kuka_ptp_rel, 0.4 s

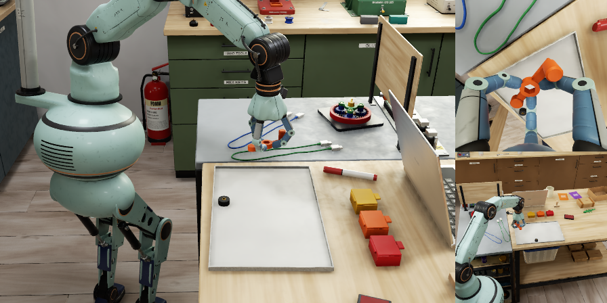R joints 105 50 67 9 64 16, -187 -616 962, -1 -1 -100, -57 -82 1, 26, tips 0 -24 133, 18 11 132, -15 9 132. Torso joints 262. Base. Camera -1341 -1021 1621, 80 36 -48, 40 -91 0

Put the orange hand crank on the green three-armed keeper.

PTP_REL {A1 -0.02, A2 -0.74, A3 1.34, A4 0.12, A5 -0.59, A6 1.38}
GRIP(11.1)
SET_index({index_x 1.5, index_y 1.0, index_z 0.6})
SET_middle({middle_x -0.9, middle_y 0.5, middle_z 0.7})
SET_base({forward 0.5, left 0.0, turn_left 0.00})
